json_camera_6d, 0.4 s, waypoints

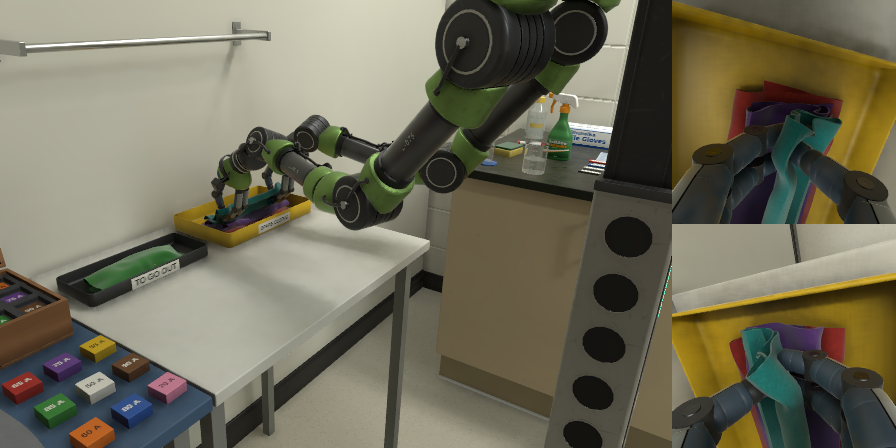R -169 -79 1550, -27 82 51, 72 52 -46, 0, tips 0 -8 141, 12 4 144, -12 4 143. L -273 -26 1410, -27 82 51, -83 -46 31, 0, tips 0 8 146, 12 -4 147, -12 -4 147. Base. Camera 549, 2 -93 -37
{"right": {"position": [-0.169, -0.079, 1.550], "rotation": [0.642, -0.243, 0.727, 0.719, 0.520, -0.461], "gripper": 0.000, "thumb": [0.000, -0.008, 0.141], "index": [0.012, 0.004, 0.144], "middle": [-0.012, 0.004, 0.143]}, "left": {"position": [-0.273, -0.026, 1.410], "rotation": [-0.494, 0.336, -0.802, -0.828, -0.464, 0.315], "gripper": 0.000, "thumb": [0.000, 0.008, 0.146], "index": [0.012, -0.004, 0.147], "middle": [-0.012, -0.004, 0.147]}, "base": [0.000, 0.000, 0.000]}

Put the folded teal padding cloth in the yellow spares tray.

{"right": {"position": [-0.167, -0.076, 1.549], "rotation": [0.633, -0.257, 0.730, 0.761, 0.379, -0.526], "gripper": 0.000, "thumb": [0.000, 0.012, 0.129], "index": [0.012, -0.013, 0.135], "middle": [-0.012, -0.012, 0.135]}, "left": {"position": [-0.272, -0.024, 1.409], "rotation": [-0.496, 0.325, -0.805, -0.857, -0.330, 0.395], "gripper": 0.000, "thumb": [0.000, -0.025, 0.125], "index": [0.012, 0.021, 0.132], "middle": [-0.012, 0.020, 0.132]}, "base": [0.000, 0.000, 0.000]}
